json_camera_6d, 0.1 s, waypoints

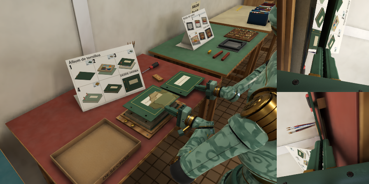R 370 -31 1267, -74 -21 64, 18 86 48, 4. L 147 85 1022, -76 -38 53, -1 -81 -59, 3. Base. Camera 1554, -3 -82 -57
{"right": {"position": [0.370, -0.031, 1.267], "rotation": [0.648, -0.469, 0.599, 0.177, 0.858, 0.482], "gripper": 0.004}, "left": {"position": [0.147, 0.085, 1.022], "rotation": [-0.651, 0.453, -0.609, -0.012, -0.809, -0.588], "gripper": 0.003}, "base": [0.000, 0.000, 0.000]}

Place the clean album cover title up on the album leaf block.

{"right": {"position": [0.369, -0.050, 1.254], "rotation": [0.650, -0.470, 0.597, 0.073, 0.821, 0.567], "gripper": 0.000}, "left": {"position": [0.147, 0.085, 1.022], "rotation": [-0.651, 0.453, -0.609, -0.013, -0.808, -0.588], "gripper": 0.000}, "base": [0.000, 0.000, 0.000]}
